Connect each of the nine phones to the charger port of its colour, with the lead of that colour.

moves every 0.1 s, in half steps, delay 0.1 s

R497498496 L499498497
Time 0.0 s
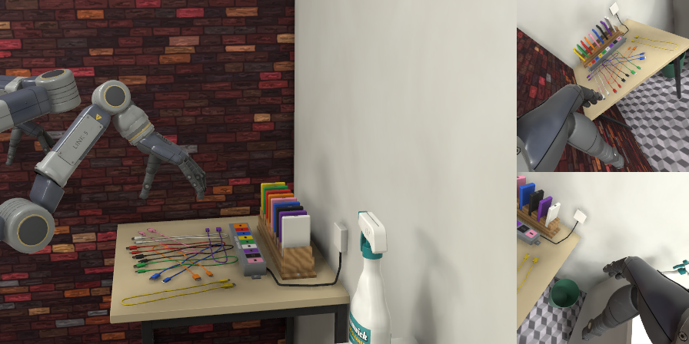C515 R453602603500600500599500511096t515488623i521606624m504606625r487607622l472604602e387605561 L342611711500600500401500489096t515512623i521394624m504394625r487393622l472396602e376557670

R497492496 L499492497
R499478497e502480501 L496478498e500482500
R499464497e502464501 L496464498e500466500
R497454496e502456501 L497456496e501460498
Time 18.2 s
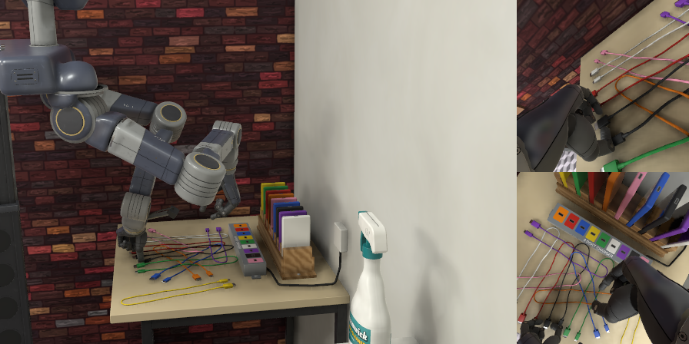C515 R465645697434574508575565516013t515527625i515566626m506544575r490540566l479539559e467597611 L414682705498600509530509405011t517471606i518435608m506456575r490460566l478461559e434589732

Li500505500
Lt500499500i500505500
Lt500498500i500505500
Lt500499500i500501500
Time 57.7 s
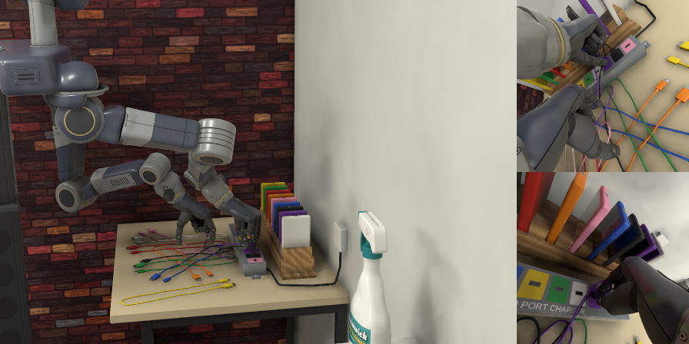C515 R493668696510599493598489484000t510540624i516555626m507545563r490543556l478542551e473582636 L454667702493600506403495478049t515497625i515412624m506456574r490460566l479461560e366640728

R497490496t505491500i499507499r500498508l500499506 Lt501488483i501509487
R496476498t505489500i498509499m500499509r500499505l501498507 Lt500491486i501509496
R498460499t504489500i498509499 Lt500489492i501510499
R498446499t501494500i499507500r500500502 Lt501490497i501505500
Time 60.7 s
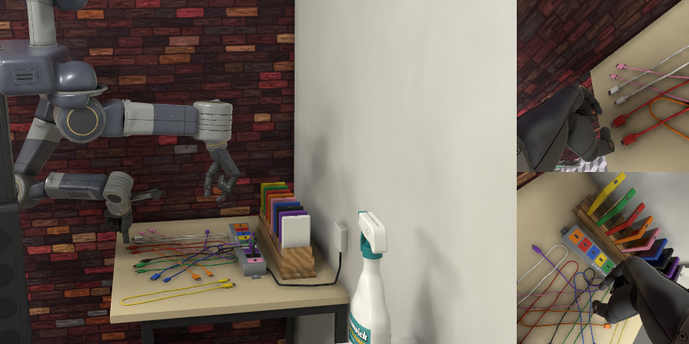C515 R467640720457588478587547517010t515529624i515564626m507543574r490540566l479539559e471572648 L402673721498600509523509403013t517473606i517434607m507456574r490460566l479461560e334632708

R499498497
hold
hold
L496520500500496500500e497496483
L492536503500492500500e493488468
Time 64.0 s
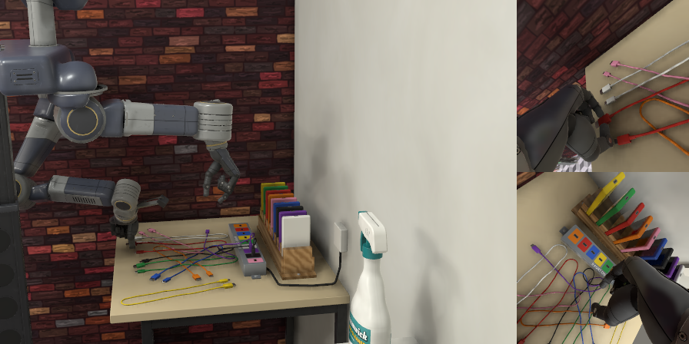C515 R467640719457588478587547517017t515524624i515569625m507543574r490540566l479539559e472572648 L405678722497600508527509404004t518467606i518441608m507456569r490460561l479460555e335630697

R516490499488510501500 L533474505507506495500e526512501
R536474504484516501500 L562488505518518482500m500500497r500499497l500499498e518510504
R547462509484522501500 L583498507528530469500e511512523
R533474509485522499500 L598494503526532459500m500500497l500499498
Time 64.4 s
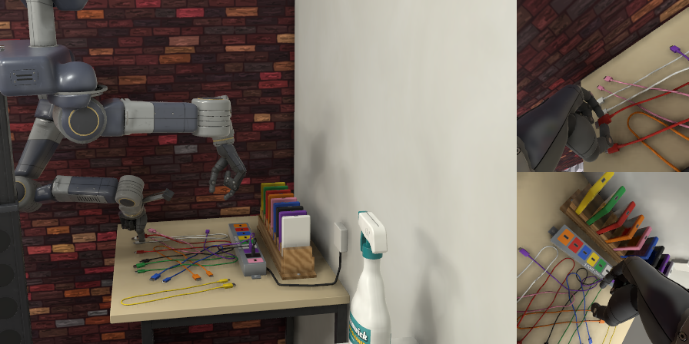C515 R473636720454585474587549505017t515524624i515569625m507543574r490540566l479539559e470571652 L416674724507598518519516403004t518467606i518441608m507456565r491460558l479460553e339631698

R511494505486516498500 L607482503518530453500m500499498r499499499
L610468502503524448500
L608458501490518446500
L603448498480510444500r500498499l500499499
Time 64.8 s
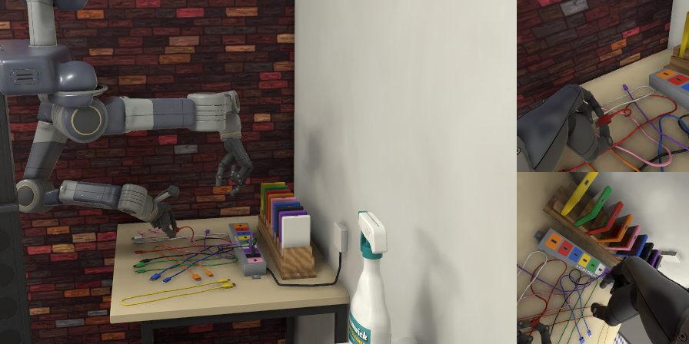C515 R476634721452583472588548493017t515524624i515569625m507543574r490540566l479539559e467569659 L440669725544587521507520402005t518467606i518441608m507455563r490459557l478459551e343636707

L595444497476504444500
L577446497476500449500
L562452496480496455500e536510537
L551458496481494460500e530506516
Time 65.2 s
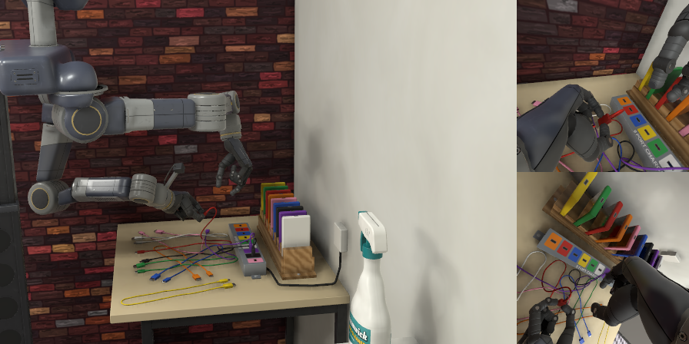C515 R476634721452583472588548493017t515524624i515569625m507543574r490540566l479539559e467569659 L461657724575566508509501400005t518467606i518441608m507455563r490457556l478458551e351639715

L539468497483494465500e513500486
L529474496484496473500e501498474
L513484495492498485500
L503494499498500495500
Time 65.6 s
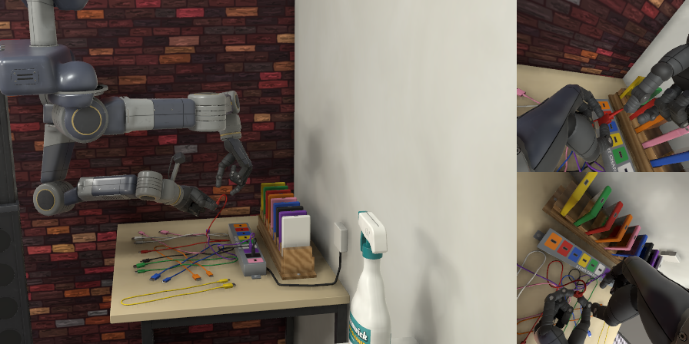C515 R476634721452583472588548493017t515524624i515569625m507543574r490540566l479539559e467569659 L469650723588548504512487402005t518467606i518441608m507455563r490457556l478458551e355639714

hold
L497500501
R498500499t500502500i500497500
R489516495500504496500t500504500i500495500
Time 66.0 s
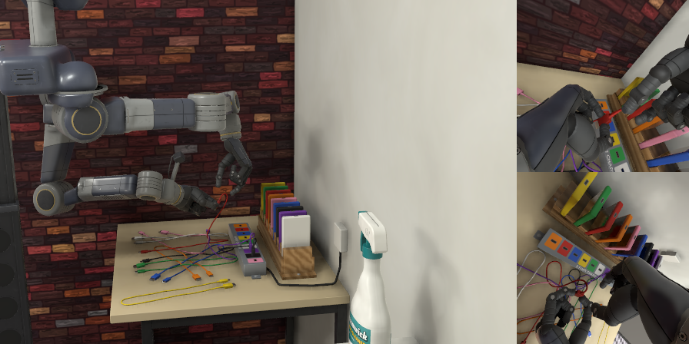C515 R476634721452583472588548493017t515524624i515569625m507543574r490540566l479539559e467569659 L470649723588547504512487402005t518467606i518441608m507455563r490457556l478458551e355639714

R477534491499506493500t500504500i500495500
R473542500498504495500t500504500i500494500e494516508
R479540516t499503500i500495500e485516526
R484528519t500503500i501494500e485514526
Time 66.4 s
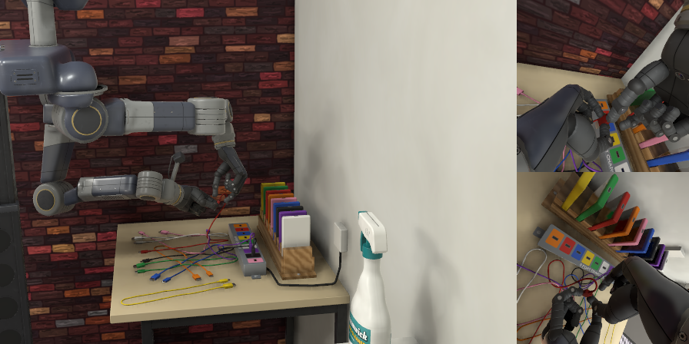C515 R472641721454585473589545490009t515529624i515563626m507543574r490540566l479539559e467572659 L470649723588547504512487402005t518467606i518441608m507455563r490457556l478458551e355639714

R491516514t500503500i501494500
Rt500503500i501494500
R498500499t500504500i500494500
Rt500504500i501494499
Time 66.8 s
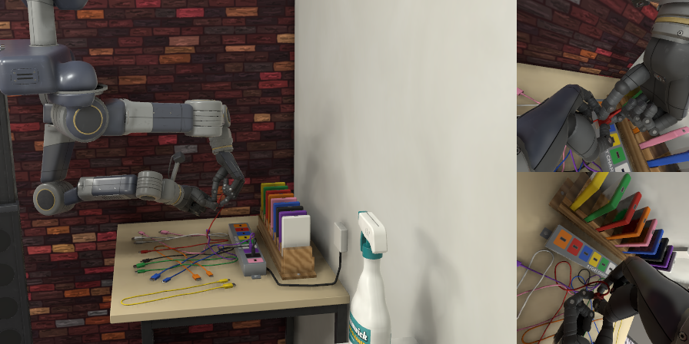C515 R470645724454585472589545490002t515532624i516556626m507543574r490540566l479539559e465574663 L470649723588547504512487402005t518467606i518441608m507455563r490457556l478458551e355639714

Rt500504500i500498499
Rt500501500i501496499
Rt500505499i501492498m500500499r500500499
Rt501509497i502487496m500500497r500500497l501500497 Lt500494497i502507496
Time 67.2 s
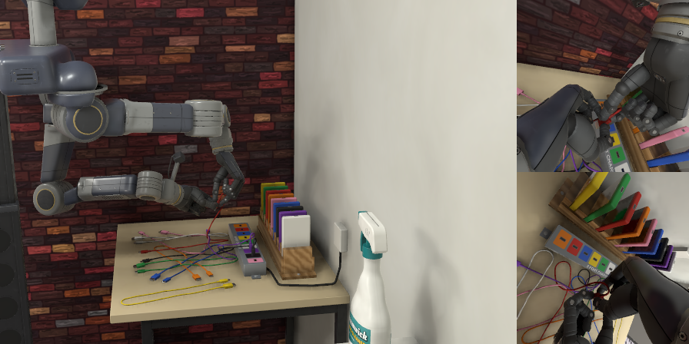C515 R471645724454585473589545490000t515534624i516555626m507543574r490540566l479539559e465574663 L470649723588547504512487402005t518467606i518440608m507455563r490457556l478458551e355639714

Rt501512496i502485494 L496498498t500498499i501503499
Rm500500497r500500497 Lt500501500i500499500
R498498499m500500497r500500497l501501497 L492498498t500502500i499498500e496502500
R500496500m500500497 L486498498t500504500i499497500e491500500
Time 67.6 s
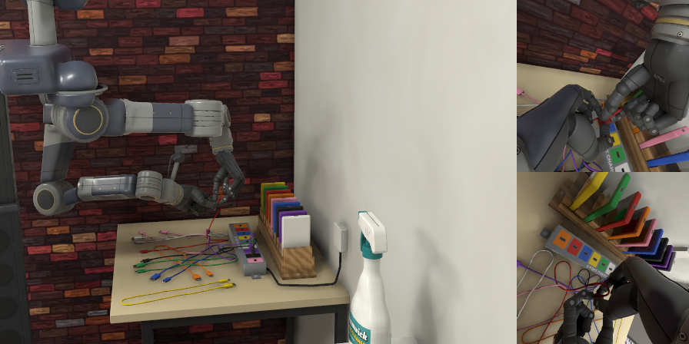C515 R471645724454585473589545490000t515535624i516553626m507543571r490540563l479539557e465574663 L469649723588547504512487402006t518468606i518439608m507455563r490457556l478458551e355639714

R502488501i502486495m500500497r500500497 L471492495t500505500i499496499e474496490
R504482502m500500497r500500497l500500498 L456488495t499510500i499489499m500501504r500501504l500502503
R504486502 L455492505506498505500t498515504i498483502m500501506l500501503
Rm500500497r500501497l500500498 L466500519517496510500t497517511i498478514m500500506r500502507l501502506
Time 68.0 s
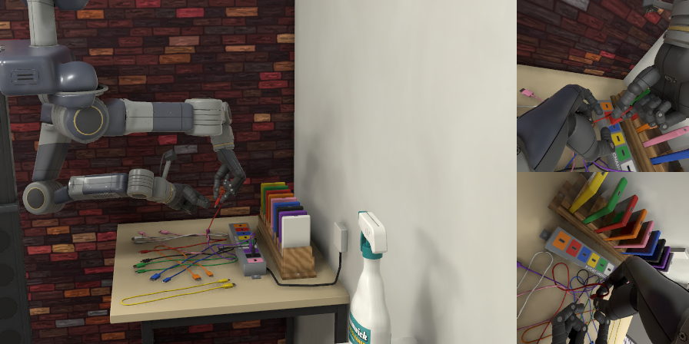C515 R471642724454585473589545490000t515534624i516552626m507543567r490540559l479540554e465573663 L463648722588548504511487401018t517476606i517432608m507456565r490458558l478459552e349638712

R511504505510498494500 L474512541529492518500t498518517i498483517m500500506l501501503
R525514517522496486500 L476526559539490525500t502513513m500500505r500499503l500500502
R531524528529492476500m500501498r499501499l500501499 L478536574543490530500t500507507i500496505m500501504r500500502l500500502
R531532537534490465500e510504478 L480540575545490531500t499502502i500498501r500500502
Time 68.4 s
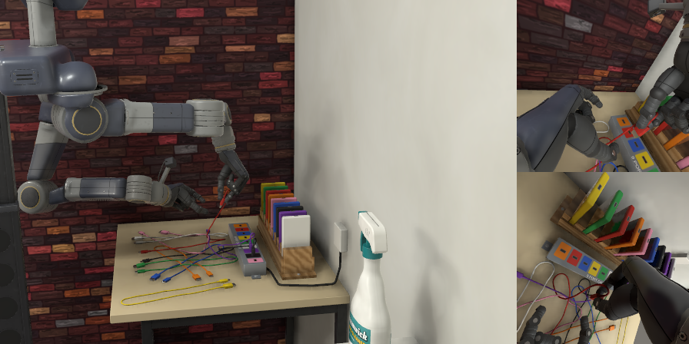C515 R475645727461590481592539496000t515534624i516552626m507543564r490541557l479540552e466573661 L457652733579558521517513402048t516496623i515411625m507456572r490459563l478460556e345637710

R528538538536490457500 L481540573546488529500t500501500
R527542535535492455500m500501499r500502499l500501499 L482538569544488528500t500501500l500500501
R523544526527494466500 L487528551537492524500t500501500r500501501l500500501
R522544515518498480500 L492518531529494518500t499500500
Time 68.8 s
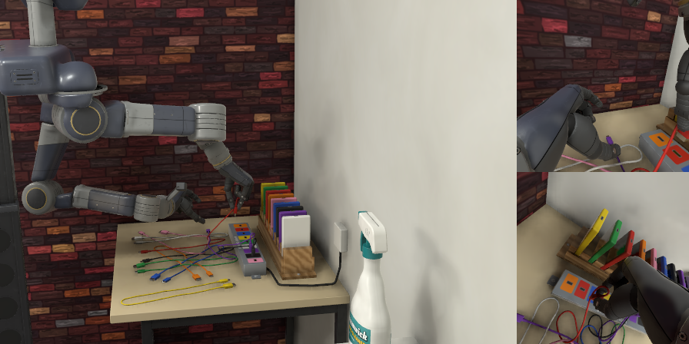C515 R483654736491600503599509509000t515534624i516552626m507545562r490542556l478541551e468575657 L453661750563562547518548414050t516498624i515409625m507457574r490459565l478460558e347638712

R515538505510500489500 L497508512517496510500
R504526500 L498500504l501501501
R499512497
hold
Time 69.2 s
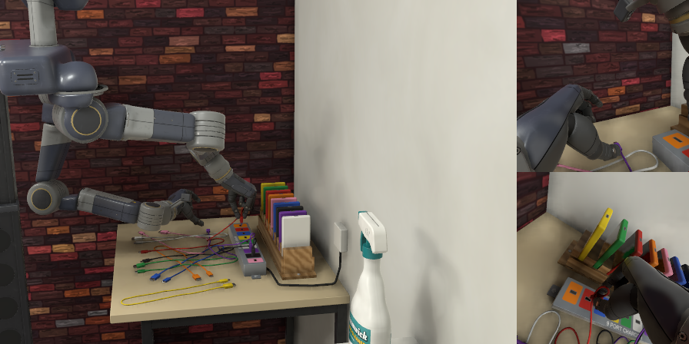C515 R486661738497600508599502510000t515534624i516552626m507545562r490543556l478542551e467581657 L452662753558560555516558420050t515498624i515409625m507457574r490460566l479461559e350639715

hold
hold
R500508500502504501500
R502518501502506501500e493506510
hold
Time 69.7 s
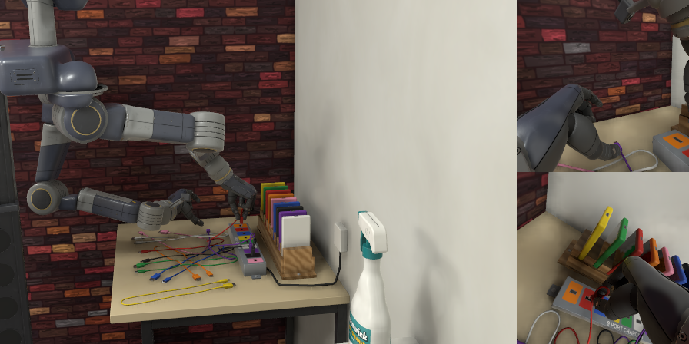C515 R486661738497600509600502510000t515534624i516552626m507545562r490543556l478542551e466582657 L452662753558561555516557420050t515498624i515409625m507457574r490460566l479461560e350639715

hold
R498500499
hold
hold
R498500499501502498500
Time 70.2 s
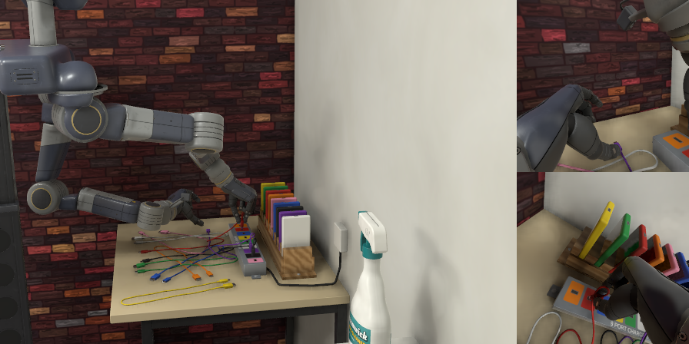C515 R487664738497600509600502507000t515534624i516552626m507545562r490543556l478542551e466582658 L452662753558561555516557420050t515498624i515409625m507457574r490460566l479461560e350638715

R498504499
R497504496501502498500
R498502495
R500500496498500499500
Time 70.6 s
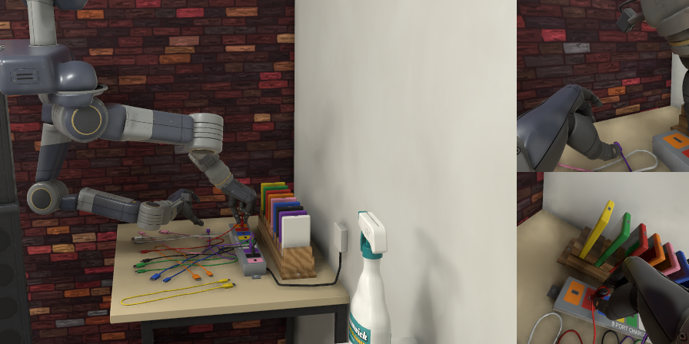C515 R487665738498600510600501506000t515534624i516552626m507545562r490543556l478542551e465582659 L452662753558561555516557420050t515498624i515409625m507457574r490460566l479461560e350638715

R498500499496500500500
R497500505487498500500
R497500510479498499500 L498500499
R497502510477508498500
